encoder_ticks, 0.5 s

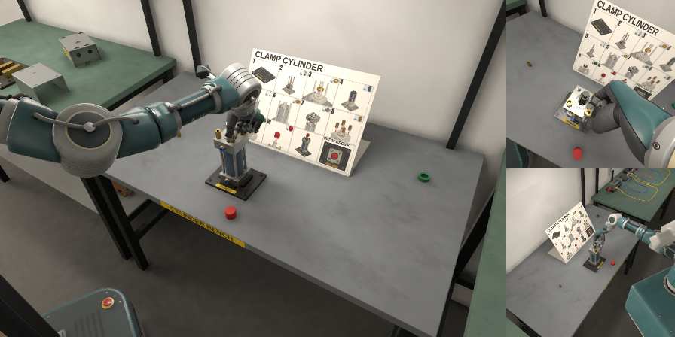R joints 57 21 -52 48 75 -66 -14, 659 -94 195, -34 16 -93, 81 55 -21, 5, tips 15 32 124, 16 60 126, 6 44 74, -10 40 66, -21 39 59. Torso joints 899. Base. Camera 382 -809 771, 31 67 -67, 89 -46 -6
2691,2290,1459,2598,2900,1299,1886,5,15,32,124,16,60,126,6,44,74,-10,40,66,-21,39,59,899,0,0,2048

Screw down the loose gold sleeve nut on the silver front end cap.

2585,2362,1465,2879,2538,1334,2649,0,16,42,122,17,49,123,6,44,71,-10,40,63,-21,39,57,899,0,0,2048
